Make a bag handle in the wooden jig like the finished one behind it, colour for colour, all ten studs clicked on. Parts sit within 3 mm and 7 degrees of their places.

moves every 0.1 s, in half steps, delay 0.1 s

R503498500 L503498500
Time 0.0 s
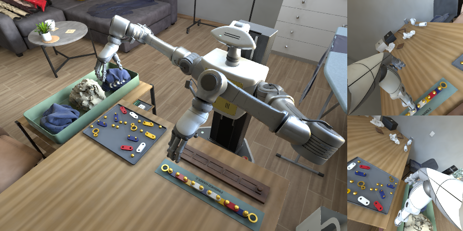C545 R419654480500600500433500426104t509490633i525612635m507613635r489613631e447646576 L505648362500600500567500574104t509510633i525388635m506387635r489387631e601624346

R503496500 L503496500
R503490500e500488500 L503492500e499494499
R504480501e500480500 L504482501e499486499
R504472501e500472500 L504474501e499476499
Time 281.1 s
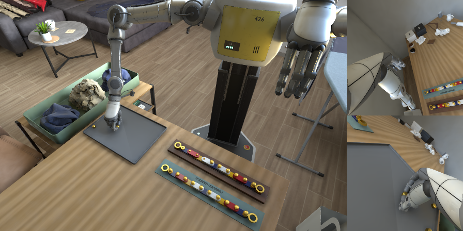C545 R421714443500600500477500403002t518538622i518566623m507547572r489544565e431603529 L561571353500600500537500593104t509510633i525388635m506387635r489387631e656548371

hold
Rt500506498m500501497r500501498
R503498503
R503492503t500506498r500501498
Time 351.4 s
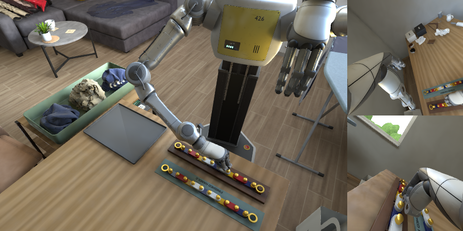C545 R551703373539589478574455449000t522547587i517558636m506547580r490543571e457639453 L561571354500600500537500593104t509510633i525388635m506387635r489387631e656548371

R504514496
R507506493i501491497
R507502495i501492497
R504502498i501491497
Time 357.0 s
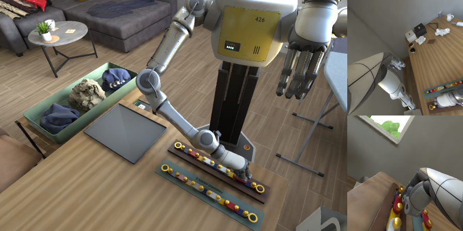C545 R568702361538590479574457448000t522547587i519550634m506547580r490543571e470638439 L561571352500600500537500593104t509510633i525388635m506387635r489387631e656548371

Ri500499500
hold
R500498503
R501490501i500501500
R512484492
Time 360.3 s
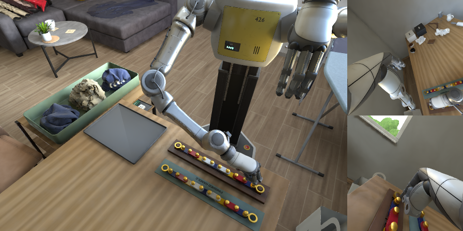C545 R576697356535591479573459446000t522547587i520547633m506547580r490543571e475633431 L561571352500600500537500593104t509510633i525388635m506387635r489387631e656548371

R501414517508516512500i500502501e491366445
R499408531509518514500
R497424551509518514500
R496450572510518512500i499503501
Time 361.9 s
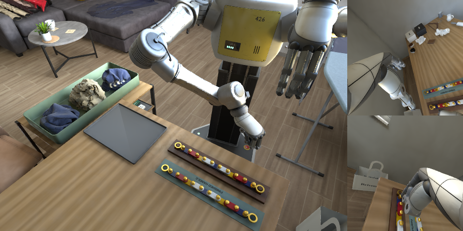C545 R574673380508599489558486420000t522548594i518558636m506547585r490543573e476587415 L561571352500600500537500593104t509510633i525388635m506387635r489387631e656547371

Rt488451541i505548500m499551550r497531555
Rt489447523i505538496m500555537r495564550
Rt494467506i506521496m501543515r499564527
Rt498484498m501524502r503536505
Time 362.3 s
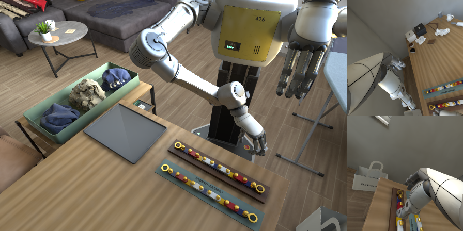C545 R574673379508599489558486420086t510499635i522607636m505596635r485585632e476587415 L561571352500600500537500593104t509510633i525388635m506387635r489387631e656547371

Rm501512500r503516498
hold
hold
hold
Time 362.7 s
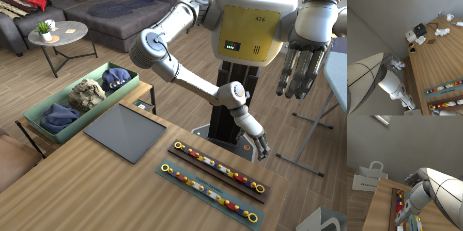C545 R574673380509599489558486420104t509490633i525612635m507612635r488612631e476587415 L561571352500600500537500593104t509510633i525388635m506387635r489387631e656547371

hold
hold
hold
hold
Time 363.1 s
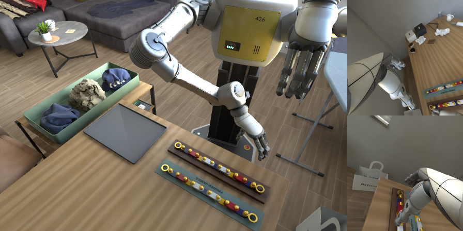C545 R574673380509599489558486420104t509490633i525612635m507612635r488613631e476587415 L561571352500600500537500593104t509510633i525388635m506387635r489387631e656548371

hold
hold
hold
hold
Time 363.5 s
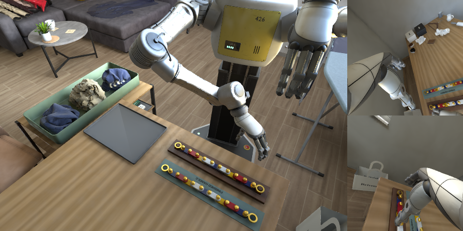C545 R574673380509599489558486420104t509490633i525612635m507612635r488613631e476587415 L561571352500600500537500593104t509510633i525388635m506387635r489387631e656548371

done
